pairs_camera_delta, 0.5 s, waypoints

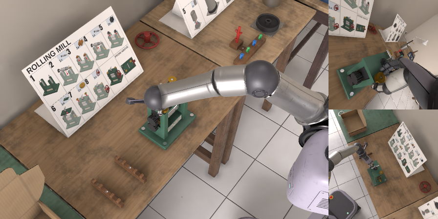R -3 -6 1305, 0 59 81, 33 -76 56, 36, tips 13 15 105, 18 64 106, 3 63 106, -11 62 102. Base. Camera 1241, 0 -59 -81

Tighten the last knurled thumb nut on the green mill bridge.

position x=+2 y=+2 z=-2 rotation rx=+0.3 ry=-40.2 rz=-55.3 grip=-1 thumb thumb_x=-1 thumb_y=+0 thumb_z=+0 index index_x=+0 index_y=-1 index_z=+0 middle middle_x=+1 middle_y=+0 middle_z=+0 ring ring_x=+0 ring_y=+1 ring_z=+0 | base forward=+0 left=+0 turn_left=+0.0
